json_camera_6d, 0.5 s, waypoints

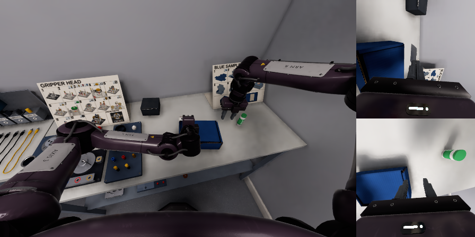R 271 -8 653, 0 66 75, 100 3 -2, 40. L 42 8 596, 0 -38 93, 1 -93 -38, 0. Base. Head 0 49. Camera 625, 0 -65 -76
{"right": {"position": [0.271, -0.008, 0.653], "rotation": [0.036, -0.752, 0.658, 0.999, 0.030, -0.021], "gripper": 0.040}, "left": {"position": [0.042, 0.008, 0.596], "rotation": [-1.000, -0.011, 0.000, 0.010, -0.927, -0.376], "gripper": 0.000}, "base": [0.000, 0.000, 0.000], "head": [0.001, 0.852]}

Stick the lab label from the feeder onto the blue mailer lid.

{"right": {"position": [0.274, -0.009, 0.655], "rotation": [0.012, -0.753, 0.658, 1.000, 0.010, -0.007], "gripper": 0.040}, "left": {"position": [0.121, 0.035, 0.592], "rotation": [-1.000, -0.011, -0.002, 0.010, -0.849, -0.529], "gripper": 0.000}, "base": [0.000, 0.000, 0.000], "head": [-0.001, 0.850]}
